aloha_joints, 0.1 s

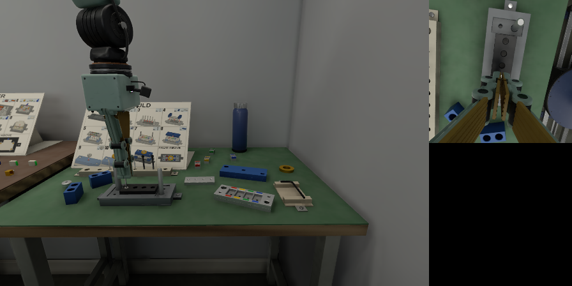R joints 24 42 122 0 16 67, 619 -261 866, 0 0 -100, -100 2 0, 1. Torso joints 167. Base. Camera 97 -494 1089, 96 -1 -28, -1 -100 -1
[0.418, 0.740, 2.121, 0.005, 0.283, 1.165, 0.01, 0.167, 0.000, 0.000, 0.000]

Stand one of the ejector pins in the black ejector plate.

[0.417, 0.740, 2.122, 0.004, 0.282, 1.165, 0.09, 0.167, 0.000, 0.000, 0.000]
